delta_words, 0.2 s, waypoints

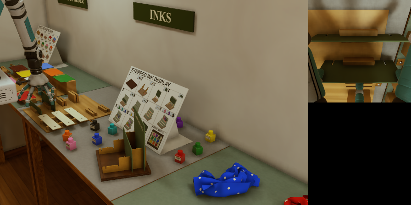R -607 694 1708, 2 100 2, 27 -2 96, 158, tips 0 -118 127, 110 -36 130, 53 73 146, -33 46 147, -85 -28 147. Base. Camera 1617, 0 38 92, 100 0 0

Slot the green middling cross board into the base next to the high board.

R right 1 near 2t500500499i502499498m500500500r499500500l500500500 B500500500
